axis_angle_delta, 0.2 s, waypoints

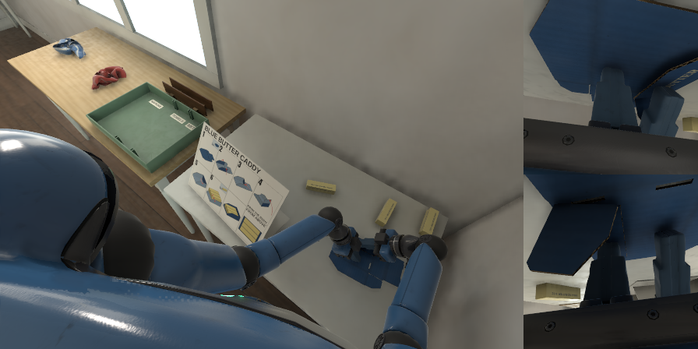R 500 -176 27, 7 62 -78, -100 9 -1, 0. L 444 -170 20, -4 -62 -78, 100 -8 1, 0. Base. Camera 92 32 861, 52 24 -82, 43 -90 0

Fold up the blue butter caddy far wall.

right position: -0.2 0.1 -1.1; rotation: -0.58 0.82 0.03 0.9; gripper: 0.0
left position: 0.0 0.1 -0.5; rotation: 0.78 0.62 -0.11 0.8; gripper: 0.0
base: 0.0 0.0 0.0
